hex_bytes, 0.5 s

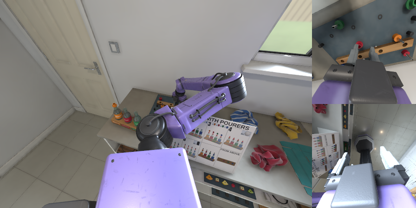R 438 270 -116, 0 100 0, 9 0 -100, 94. L 167 602 566, 0 100 -1, -68 0 73, 34. Base. Head 85 46. Camera 703, 0 72 70, 100 0 0

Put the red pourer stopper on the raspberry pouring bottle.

8008008008008008000007777AB930800800800A22800800800800800
